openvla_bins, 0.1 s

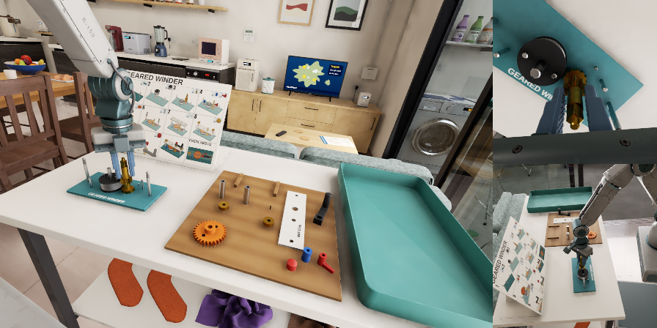R -318 21 628, -10 88 46, 86 -16 48, 22. Camera 406, 10 -88 -46

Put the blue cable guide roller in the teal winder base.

129 121 124 128 128 128 71
